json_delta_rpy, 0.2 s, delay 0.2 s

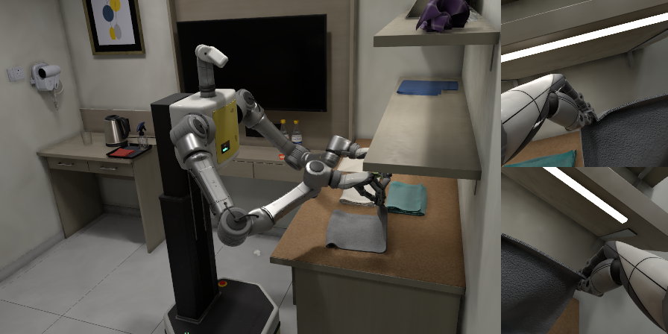R 742 -140 213, 63 9 -77, 78 1 63, 0, tips 17 41 135, 26 53 135, 10 57 138, -11 52 132. L 746 91 213, 60 -37 -71, -79 -16 -59, 0, tips 17 -40 135, 27 -53 135, 8 -55 137, -11 -51 132. Base. Camera 884 -1544 887, -37 86 -36, 93 37 -7

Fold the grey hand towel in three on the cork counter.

{"right": {"position": {"x": 20.3, "y": -0.2, "z": -7.4}, "rotation": {"roll": 0.0, "pitch": -1.4, "yaw": 0.0}}, "left": {"position": {"x": 20.1, "y": -0.4, "z": -7.1}, "rotation": {"roll": 0.5, "pitch": -1.3, "yaw": 0.6}}}
